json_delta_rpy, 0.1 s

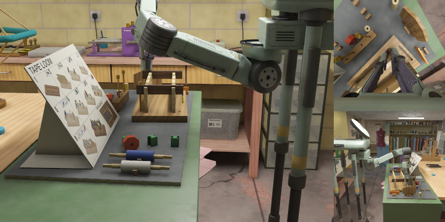R 640 -251 1012, 8 -9 -99, -66 -75 1, 10. Base. Camera 400 1306 1306, 9 -95 -29, -100 -10 0

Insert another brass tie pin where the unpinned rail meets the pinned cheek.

{"arm": {"grip": 0.21}}
